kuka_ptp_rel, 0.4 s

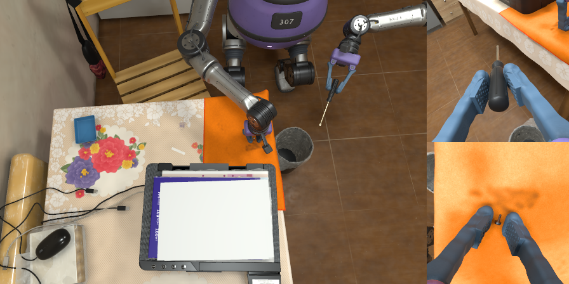R joints 83 21 -79 61 -100 95 40, 623 -170 15, 0 0 -100, 0 -100 0, 13. L joints 90 49 -97 134 18 -61 -97, 503 98 126, 84 -39 -37, -42 -91 0, 15. Torso joints 57. Camera 1012 -321 1142, -32 0 -95, 7 100 -2

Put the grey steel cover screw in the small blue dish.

R: PTP_REL {A1 0.27, A2 0.02, A3 0.10, A4 0.12, A5 0.11, A6 0.27, A7 0.13}
R: GRIP(6.4)
L: PTP_REL {A1 0.02, A2 0.03, A3 0.01, A4 0.06, A5 0.00, A6 -0.04, A7 0.01}
L: GRIP(0.0)
